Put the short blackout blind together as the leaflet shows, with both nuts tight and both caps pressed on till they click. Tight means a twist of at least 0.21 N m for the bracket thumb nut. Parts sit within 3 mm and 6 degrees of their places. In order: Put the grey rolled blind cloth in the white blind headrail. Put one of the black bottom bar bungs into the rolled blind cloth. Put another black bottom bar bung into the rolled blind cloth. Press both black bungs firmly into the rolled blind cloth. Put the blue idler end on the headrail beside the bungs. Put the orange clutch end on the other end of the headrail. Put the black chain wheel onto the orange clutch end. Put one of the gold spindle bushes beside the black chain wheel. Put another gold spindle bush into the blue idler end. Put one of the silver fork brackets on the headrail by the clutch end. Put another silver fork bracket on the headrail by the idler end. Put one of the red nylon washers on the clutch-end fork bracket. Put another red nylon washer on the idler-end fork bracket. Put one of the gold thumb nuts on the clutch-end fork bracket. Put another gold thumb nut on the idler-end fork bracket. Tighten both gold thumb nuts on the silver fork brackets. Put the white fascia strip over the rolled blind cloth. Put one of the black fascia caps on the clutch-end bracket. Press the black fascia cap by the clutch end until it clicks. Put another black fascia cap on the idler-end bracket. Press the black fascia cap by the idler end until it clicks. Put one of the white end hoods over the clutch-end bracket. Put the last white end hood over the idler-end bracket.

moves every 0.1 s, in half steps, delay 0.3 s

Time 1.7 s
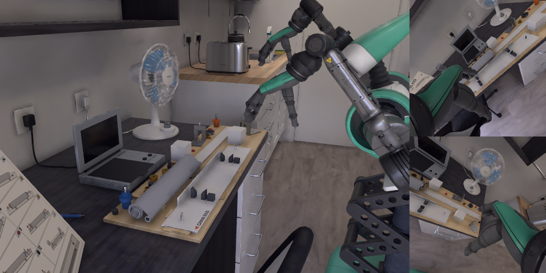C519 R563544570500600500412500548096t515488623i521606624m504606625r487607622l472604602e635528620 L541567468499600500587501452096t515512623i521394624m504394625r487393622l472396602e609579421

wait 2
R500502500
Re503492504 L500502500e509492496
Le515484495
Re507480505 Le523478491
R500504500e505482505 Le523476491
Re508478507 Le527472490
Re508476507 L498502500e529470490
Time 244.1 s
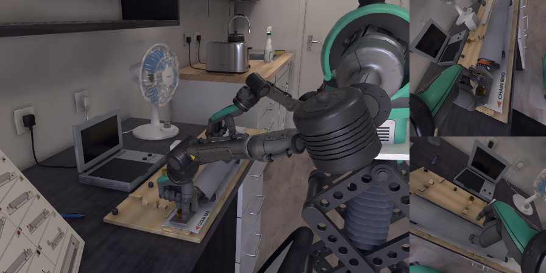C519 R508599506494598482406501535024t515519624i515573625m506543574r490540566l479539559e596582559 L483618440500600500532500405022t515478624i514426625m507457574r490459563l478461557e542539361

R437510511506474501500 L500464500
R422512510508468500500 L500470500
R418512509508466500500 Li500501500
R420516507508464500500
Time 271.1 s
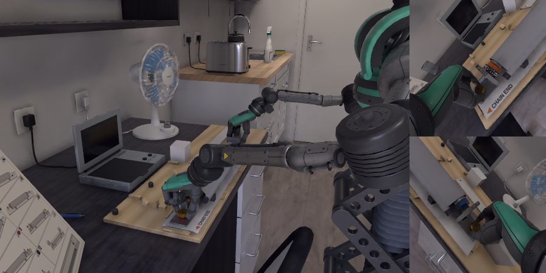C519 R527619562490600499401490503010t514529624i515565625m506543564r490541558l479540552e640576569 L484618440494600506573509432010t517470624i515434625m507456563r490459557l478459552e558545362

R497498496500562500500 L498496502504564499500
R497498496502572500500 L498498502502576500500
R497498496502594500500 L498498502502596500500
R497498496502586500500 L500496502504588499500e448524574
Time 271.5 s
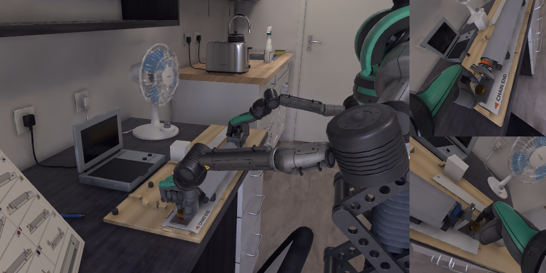C519 R527619562491600504410490543011t514529624i515565625m506545563r490542556l478541551e639584558 L483619440497600509538509408011t517470624i515434625m507455562r490458556l478459551e555546364

R497496496502548500500 L501494504504550499500
hold
Rt505516495 Lt498485495r500499499
hold
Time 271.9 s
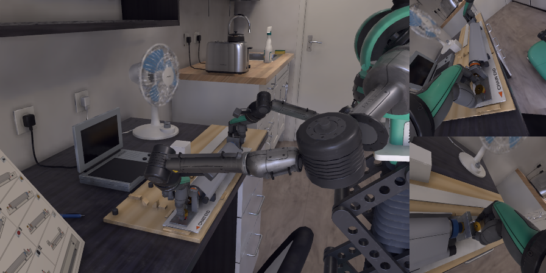C519 R527619562495600508446490584011t513529624i515565625m506545563r490543556l478542551e628591542 L483619440503599510483511402011t517471624i515434625m507455562r490458556l478459551e547552376

hold
hold
hold
hold
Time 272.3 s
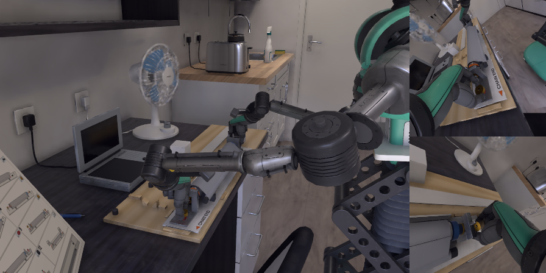C519 R527619562495600509448490585011t514529624i515565625m506545563r490543556l478542551e627591541 L483619440503599510481510402012t516471624i515435625m507455562r490457556l478459551e546552378

R500498498500494500500t502508498i501492498 L503496504500494500500t499492498i501506498
R500498498500482500500t499500500i500500501 L503496505500482500500t500499500i500500501
R502498500500446500500t500499500i500501500 L503498504498446498500t500501500i500499500
R502498500498416500500t500498500i500501500 L503500504496412499500t500501500i500498500
R504498501498414500500t500498500i500502499 L504500501498410500500t500500499i500497499
R502500502498428500500t500497500i500502500 L504500501500426502500t501501500i500497500
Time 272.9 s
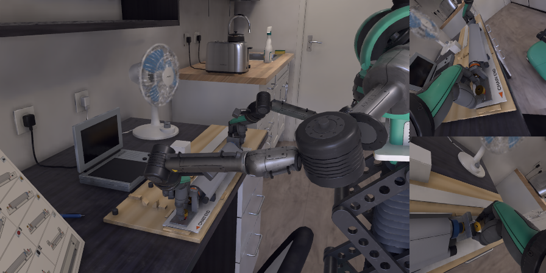C519 R527619562494600508440490580013t514527624i515566626m506545563r490543556l478542551e628591542 L483618440502599510490510401014t516474625i515434625m507455562r490457556l478459551e547552376

R500500502500436500500t500496500i500505499m500498503r500500503l500499501 L502500500498436500500t501502500i500498500
R500502502500440498500t501497500m500500506r500499504l501498505 L502502502498440500500
R502500502498440498500i500502500m500500506r500498507l500499504 L502500502500440500500t500502500i500499500m500501504r500501502l500501502e516502488
R503500504498440500500m500500506l500499503 L502500502500440500500t499502500m500501506r500502506l501502505e523528495
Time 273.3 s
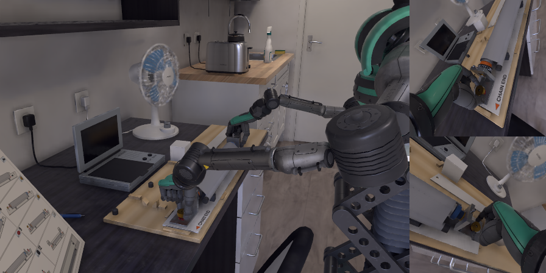C519 R527618562491599504407490536017t514525624i515568626m506545563r490543556l478542551e638586556 L483618440496600509546510412017t516475624i515431625m507455562r490457556l478459551e555546365

R503500504498440500500m500500502r500501503l500500502 L500500502498438502500i500499500m500500506r500501505l500501504e527548502
R501502504498432498500m500500502r500500502 L500500502498428502500m500500506r500501503e528568517
R499502506500416498500m500500502r500500502l501500502 L500502500498410500500i500499500m500500506r500502504l500500502
R500500508500400498500 L498500498496394501500m500501504
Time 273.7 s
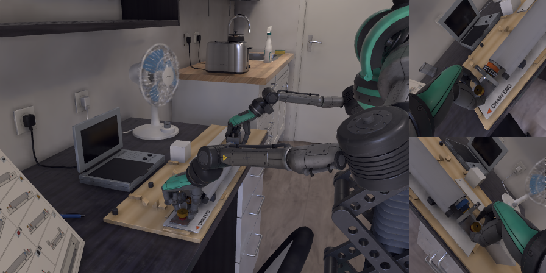C519 R527619562490600500401490494020t515523624i515572626m506544570r490541563l478540556e640578568 L484618441494600507578509438019t516477624i515430625m507456567r490459560l478460554e559546362

R499498506498392498500m500500502l500500502 L498498500496386503500m499500502
R496496503496404501500m500500502r500499501l500500502 L502498502496400501500m499500501r500500502l501500502
R498496498496444501500 L502500502496442501500m500500501
R500496498498480500500 Lr500499501
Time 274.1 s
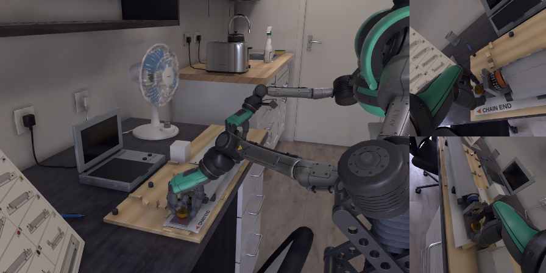C519 R527619562493600495422491438020t515522624i515572626m506544572r490541565l479540558e633570576 L484618441491600501600509497020t516478624i515429625m507456573r490461564l478460557e563561368

R504498497 L502500500r500499501l500500501
hold
hold
Ll500501501
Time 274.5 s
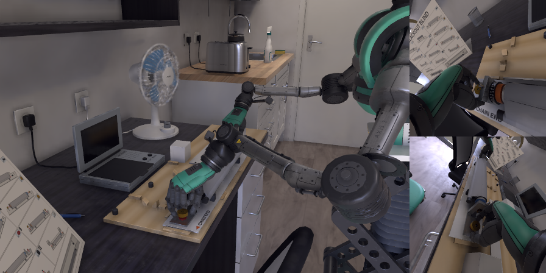C519 R527618562495599491448489415020t515522624i515571626m506544574r490540566l478539559e621568575 L484618441491599497594510532020t515478624i515429625m506457574r490460566l479460558e562572380

hold
hold
hold
Ri500500499
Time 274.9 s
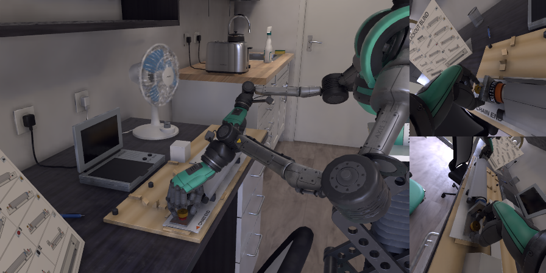C519 R527618562495599491448489415020t515522624i515571626m506544574r490540566l478539559e621568575 L484618441491600496594510531020t515478624i515429625m507457574r490460566l478461560e562572380

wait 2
Ri500501500 L502498498
hold
Ri500502501
hold
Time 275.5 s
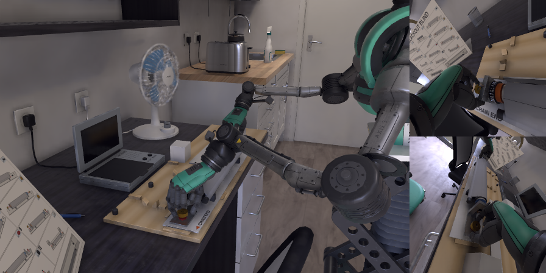C519 R527618562495599491448489415019t515522624i515570625m506544574r490540566l478539559e621568575 L484618441491600496594510531020t515478624i515429625m507457574r490460566l478461560e562572380

hold
hold
hold
Rt500504500i500495500 Lt500495500i500503500
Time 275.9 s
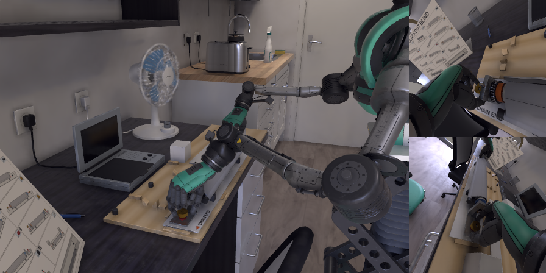C519 R527618562495599491448489415020t515522624i515572625m506544574r490540566l478539559e621568575 L484618441491600496594510531020t515478624i515429625m507457574r490460566l478461560e562572380

Rt500505500i500494500 Li500504500
Ri500494500 Lt500495500
Rt500504500i500494500 Lt500496500i500499500
Rt500504500i500499499 Lt499496500
Rt501504499i501494498 Lt499496500
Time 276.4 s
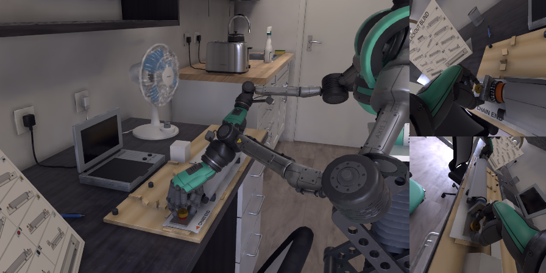C519 R527618562495599491448489415016t515525624i515568626m506544574r490540566l478539559e621568575 L484618441491600496594510531016t516474624i515430625m507457574r490460566l478461560e562572380

Rt501510497i502488496m500500497r500500497l501500498 Lt500496500
Rt501515495i502482495 Lt500499500
Rt501514496i502483495m500500497r500500497l501500497 Lt501494498i501506499m500500499r500500499l501500499
Rm500500497r500500497 Lt501488496i501512497m500500497r500500497l501499497
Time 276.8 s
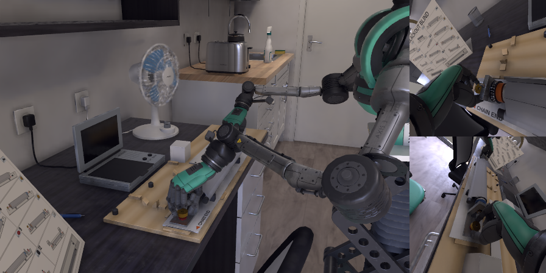C519 R527618562495599491448490415012t515528624i515567625m506544574r490540566l478539559e621568575 L484618441491600496594510531012t515470625i515429625m507457574r490460566l478461560e562572380

R502498500500516500500m500500497l501500498 L498500500502516500500t501490497i501510498
R504498499502558498500m500500497r500500497l501500498 L498500498502560500500t501490497i501510498m500500497r500500497l501500497
R504498499502594498500m500500497l500500498e587512504 L498498498502596500500t501489497m500500497r500500497l501500498
R504498497500606500500m500500497r500501497l500500498e585528484 L500498498502612500500t502486496i502510498m500500497l500500498
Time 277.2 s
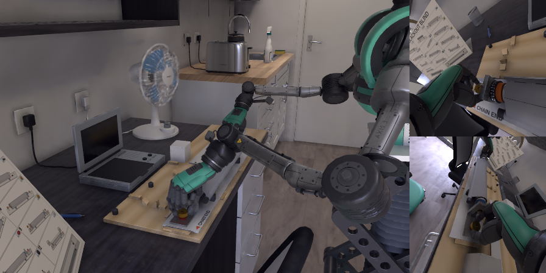C519 R527618562495599491447490416011t515529624i515565625m507544570r490540562l479540556e621568575 L484618441491600496595510531009t515468624i515431625m507456572r490460564l479461558e562572380

R502498498500602502500e566540464 L498500500504608499500t502484495i502512497m500500497r500500497l500500498
R502496498501588504500m500500497r500501498l500501498 L498498500504590499500m500500497l500500498e480420463
R502496498503572504500 L498498500504574499500t502485495m500500497r500499497l500499498
R500496498502564502500 L498498500504566499500m500500497r500499497l500499498
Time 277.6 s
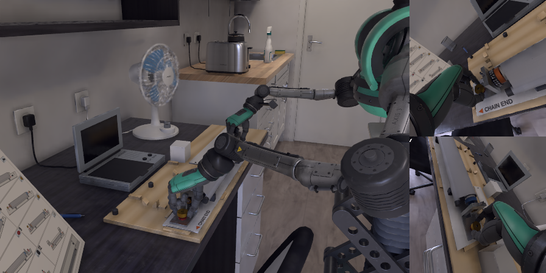C519 R527619562492600496408491463010t513529624i515565625m507544566r490540559l479540554e634571575 L484618441492600502594509467009t515468624i515432625m507456569r490460561l479460555e563560367

R500496500502564500500t504513496m500501499r500501499l500501499 L498498502504566499500
R500496500500566502500 L498498502504566499500m500499498r500499498l500499498
R500496500502568502500 L499496504504568499500
R500496500502570500500r499501499 L499496506504572499500
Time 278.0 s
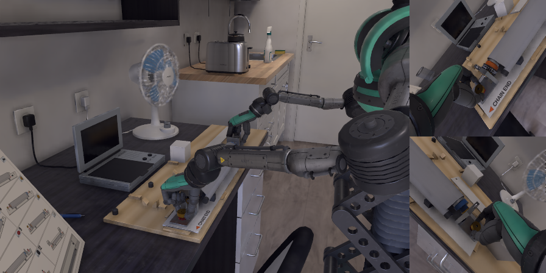C519 R527619562491600501401491513010t513529624i515565625m507544563r490541557l478541552e640579566 L484618440495600507565509425010t515469624i516433625m507456565r490459558l479460552e559548362

R500496500502584500500 L499496506504588499500i501511497m500499499r499499499l500499500
R500496500502598502500 L499496506504602499500
R500494498502574502500 L502494508506576499500
L504494507504534499500
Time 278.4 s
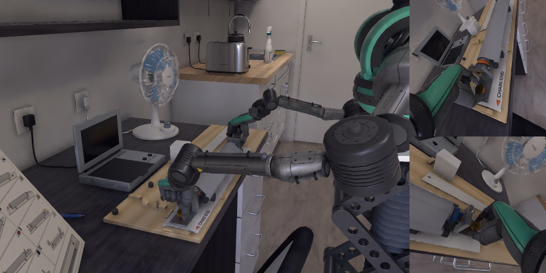C519 R527619562493600505418491557011t515529624i515565625m507545563r490542556l478541551e636587553 L483619440499600509523509403010t515469624i516433625m507455563r490458556l478459551e555551367

hold
L506494507500502500500
Rt502511497i502488496r500501500 Lt500487496i501508498r500499500
R502496500500496500500t501504499i501495499 L503496505500496498500t501495499i501503500
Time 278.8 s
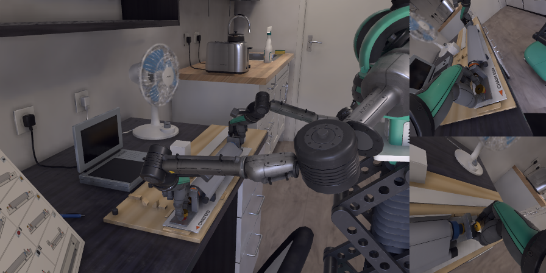C519 R527619562495600508448490585011t514529624i515565625m507545563r490542556l478541551e627591540 L483619440503599510481510402011t516470624i515434624m507455563r490458556l478458551e548556378

R502496500500486500500t499500500i500501500r500499500 L503496505500486500500t501500500i500499500r500501500
R502496502500452500500t500499500i500501500r500499500e538490545 L505496505500452500500t500501500r500501500
R504498501500416498500t500498500i500501500 L505500503498414500500t500501500i500497500
R504498501500410498500t499498500i500502500 L507500503498408500500i500497500e546460427
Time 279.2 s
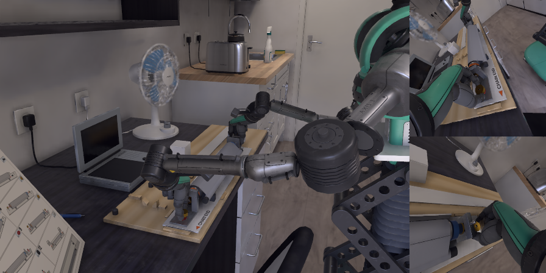C519 R527619562495600508446490584012t515528624i515566625m507545563r490543556l478541551e627591540 L483619440503600510483510402013t516471624i515434625m507455563r490457556l478458551e547556379

R504500501498422500500t499497500i500503500 L507498503500420500500t501501500i500497500
R500500502496432501500t500498500 L503500504500430500500t501501499i499500500
R500502502498436498500m500499503r500499502l500499501 L502502502498434500500i500501500e522490479
R500502502498436498500t500499500i500501500m500499507r500498503l500499504 L503500504498434500500t500503500i500501500m500501503r500501502l500501502e527518490
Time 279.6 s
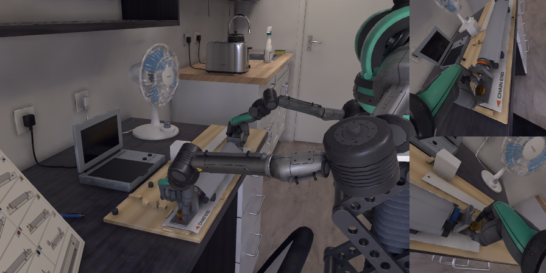C519 R527618562492600505412491546016t515525624i515569626m507545563r490542556l478541551e636588552 L483618440497600509535509407017t515474625i515431625m507455563r490458556l478458551e555551367

R502500502498436500500t500499500m500498507r500499506l500499503 L503498504500434500500i500499500m500501505r500500503l501502503e533544501
R503500504498434500500m499500506l501498503 L502500502500430502500t499502500m500502507r500501503l501503504e533560511
R501502504498420498500m500500502r500500503l501498503 L500502500498416502500i500498501m500501507r500501506l500501504
R499502506498406498500m500500502r500500502l501499503e450466533 L500502500496400501500m500500502l500500503
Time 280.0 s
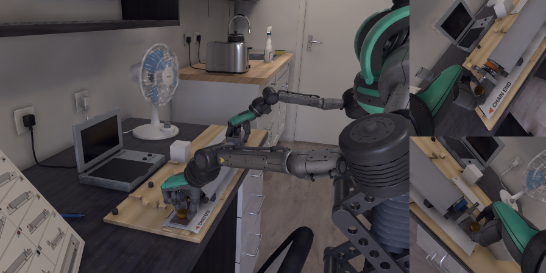C519 R527618562491600501400491502018t514524624i515571625m507544568r490540559l478540554e640579566 L484618441494600507573509432018t516476624i515431625m507455564r490459557l478459552e560549362

R499500506496394499500m500500502r500500502 L498498500496388501500t500501500m500500502r500500504l500500503
R498498502496392499500r500500502l501500502 L500498502496388501500m500500502r500500502
R498496500496422501500m500500502r500500502 L502500502496420501500m500501503r500500502l501500502
L502500502496464501500m499500502
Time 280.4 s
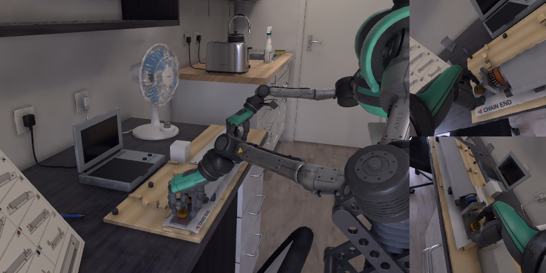C519 R527618562493600496416492446019t514523624i515571626m507543572r490540563l479539557e635571575 L484618441491600502599509486020t515477624i515429626m507456570r490460563l478460557e566563368

R502500498498492498500r500500501l500501501 L502500500498490498500m499499502l501500501
Rm500501501
R502498500500500500500 L502500500
hold
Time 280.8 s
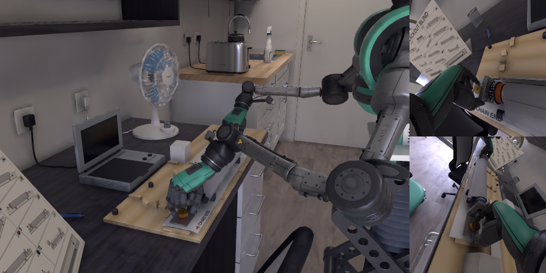C519 R527618562495599491448490415019t514523624i515571626m507543574r490540566l479538559e621568575 L484618441490599497594510531020t515478624i515429626m506457573r490460566l479460559e565576382

hold
Rt501501501i500498500 Lt500499500i500503499
Rt501504501i500495500 Lt500496500i500506499
Ri500495500 Li500501500
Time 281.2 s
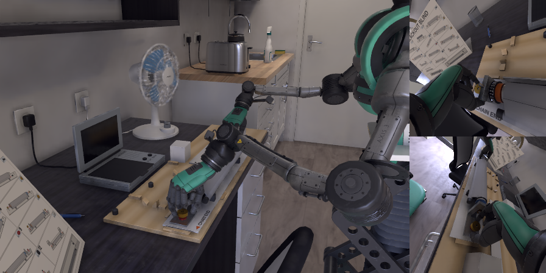C519 R527618562495599491448489415019t514523624i515571625m507544574r490540566l479539560e621568575 L484618441491600497594509532021t515478624i515428626m506456574r490460566l479461559e565576383

Rt500506500i500494500 Lt500496500
Rt500506500i500499500 Lt500497500
Rt500506499 Lt500497500
Rt500505498i501493498m500500499 Lt500497501
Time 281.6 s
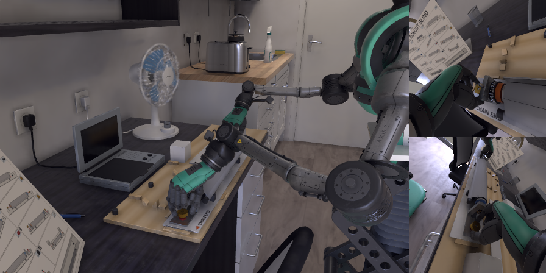C519 R527618562495599491448490415014t515527625i515567626m507544574r490540566l479539560e621568575 L484618441491600497594509532017t515474624i515429626m506456574r490460566l479461559e565576383

Rt501510496i502486496m500500497r500500497l500500498 Lt500497501
Rt502515495i503481494 Lt500496500
Rm500500497r500500497l501500497 Lt500494500
Ri502483495m500500497r500500497 Lt500497499i500503499
Rm500500497l501501498 Lt500493498i501508499m500500499r500500499l500500499
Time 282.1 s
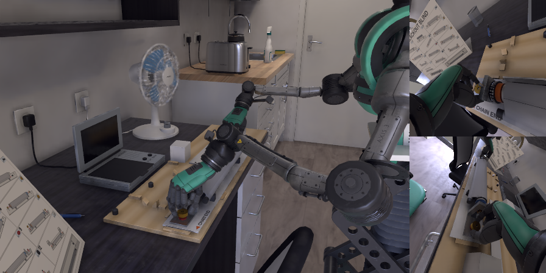C519 R527618562495599491448490415011t515529624i515566625m507544573r490540565l479539559e621568575 L484618441492600497594509532014t515470625i515428626m506456574r490460566l479461559e565576383

Rm500500497r500500497l500500498 Lt500489496i501513497m500500497r500500497l500500497
Lt500488496
R500498502500504500500m500500497r500501497l500500498 L500498500500504502500i501512497m500500497r500500497
R500500500502538500500 L499498496500538500500t500490497i501510498m500500497r500500497l501499498
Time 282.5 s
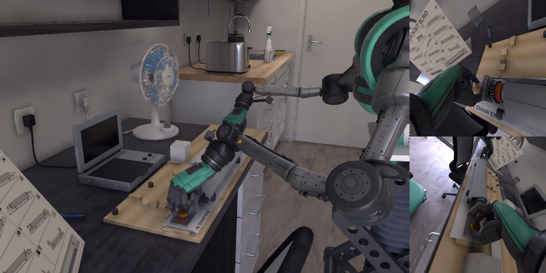C519 R527618562495599491448490415010t515529624i515565625m507544569r490540561l479540556e621568575 L484618441492600497594509532011t516468625i516429625m506456574r490460565l479461559e565576383

R502502500502580500500m500500497r500501498l500501498 L497500495502582500500t500493498i501507499m500500497l501499498
R504500497502604502500e591518497 L497498495502608500500t501491498i501507499m500500497r500500497l501499498
R503500495502608502500t500515496m500501497r500501498l500501498e577538469 L497498495504614499500t500488496i501508498m500500497l500500498
R499500496500598502500 L497498496504602499500t500486496i501510498m500500497r500499497l500500498
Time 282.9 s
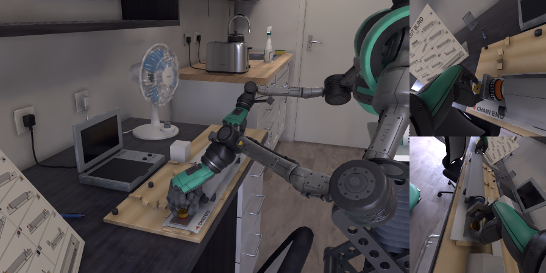C519 R527618562495600492434491425010t516529624i515565625m507544566r490541558l479540553e624569575 L484618441491600498598509515010t516468624i515431625m506456569r490460561l479460555e565574380

R500498498500582502500 L495498497504584499500t499485495i501512497m500500497l500500498
R500498498502570502500t503515496r499501499l500501499 L495498497504572501500t499483495i501513497m500500497r500499498l500499498e471448488
R500500498502568502500 L493496497504570501500m500499498r500499498
R498498498502568502500 L493496497504570499500i502512497
